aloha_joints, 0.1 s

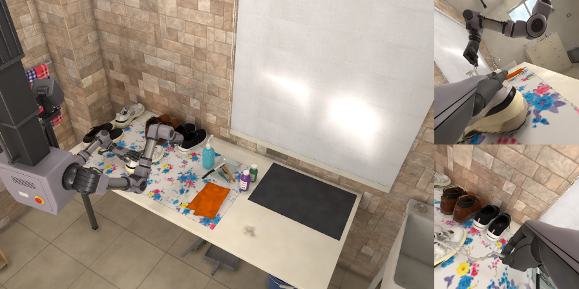R joints 42 12 91 12 -95 14, 645 -338 960, 2 14 -99, 98 -18 0, 0, tips 11 46 123, 20 47 125, 5 45 63, -12 43 56, -28 40 51. L joints 38 -13 59 56 -93 -73, 549 -60 787, -15 -48 -87, -3 88 -48, 30, tips 57 -103 74, 30 -144 96, 5 -153 102, -20 -146 96, -45 -124 82. Torso joints 370. Base. Camera -801 -1124 2333, 73 25 -64, 35 -94 2
[0.661, -0.235, 1.037, 0.970, -1.615, -1.283, 0.31, 0.057, -0.103, 0.074, 0.030, -0.144, 0.096, 0.005, -0.153, 0.102, -0.020, -0.146, 0.096, -0.045, -0.124, 0.082, 0.730, 0.209, 1.591, 0.218, -1.664, 0.238, 0.00, 0.011, 0.046, 0.123, 0.020, 0.047, 0.125, 0.005, 0.045, 0.063, -0.012, 0.043, 0.056, -0.028, 0.040, 0.051, 0.370, 0.000, 0.000, 0.000]

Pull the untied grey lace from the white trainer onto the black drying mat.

[0.652, -0.242, 1.030, 0.917, -1.612, -1.261, 0.16, 0.052, -0.105, 0.075, 0.024, -0.137, 0.104, 0.005, -0.153, 0.103, -0.014, -0.135, 0.108, -0.044, -0.121, 0.086, 0.624, 0.249, 1.587, 0.260, -1.555, 0.230, 0.01, 0.017, 0.061, 0.118, 0.020, 0.032, 0.118, 0.005, 0.045, 0.063, -0.012, 0.042, 0.056, -0.027, 0.039, 0.051, 0.369, 0.000, 0.000, 0.000]
